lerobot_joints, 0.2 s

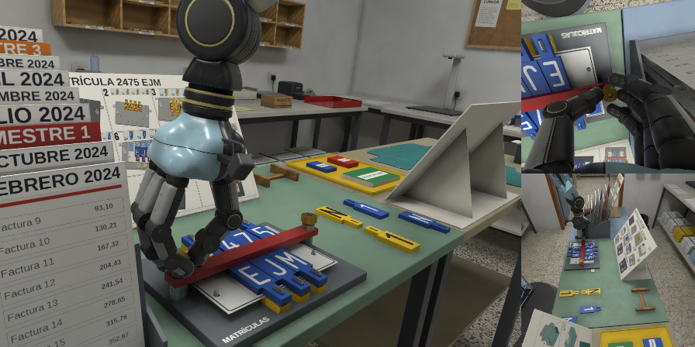R joints -15 42 21 116 -19 22 -45, 545 345 81, -2 13 -99, -4 99 13, 20, tips 0 -19 174, 30 9 174, 0 24 179, -30 9 174. Torso joints 625. Base. Camera 97 511 335, 82 -49 -29, -49 -87 9
{"j1.pos": -14.9, "j2.pos": 42.1, "j3.pos": 21.1, "j4.pos": 116.2, "j5.pos": -18.7, "j6.pos": 21.7, "j7.pos": -44.6, "grip.pos": 13, "thumb_x.pos": 0.0, "thumb_y.pos": -19.3, "thumb_z.pos": 174.2, "index_x.pos": 30.3, "index_y.pos": 8.8, "index_z.pos": 173.8, "middle_x.pos": 0.0, "middle_y.pos": 24.1, "middle_z.pos": 178.7, "ring_x.pos": -30.3, "ring_y.pos": 8.7, "ring_z.pos": 174.0, "t1.pos": 624.6, "forward.pos": 0.0, "left.pos": 0.0, "turn_left.pos": 0.0}

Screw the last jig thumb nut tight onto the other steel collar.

{"j1.pos": -23.6, "j2.pos": 39.9, "j3.pos": 12.1, "j4.pos": 117.9, "j5.pos": -9.9, "j6.pos": 17.6, "j7.pos": -24.6, "grip.pos": 3, "thumb_x.pos": 0.0, "thumb_y.pos": -6.0, "thumb_z.pos": 169.0, "index_x.pos": 30.3, "index_y.pos": 10.7, "index_z.pos": 175.0, "middle_x.pos": 0.0, "middle_y.pos": 7.1, "middle_z.pos": 172.7, "ring_x.pos": -30.3, "ring_y.pos": 10.4, "ring_z.pos": 175.2, "t1.pos": 624.6, "forward.pos": -0.1, "left.pos": 0.0, "turn_left.pos": 0.0}
